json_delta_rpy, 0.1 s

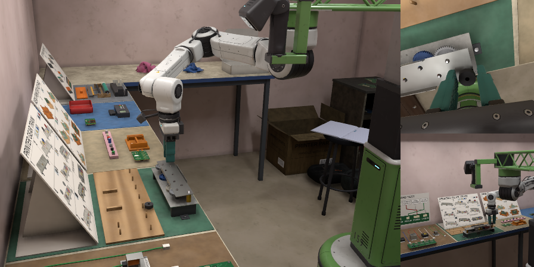R 701 -44 81, 0 -1 -100, 9 -100 1, 33. Base. Camera 806 1259 626, -15 -93 -34, -99 15 2

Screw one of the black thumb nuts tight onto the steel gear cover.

{"arm": {"rotation": {"roll": 0.0, "pitch": 0.0, "yaw": 11.9}}}
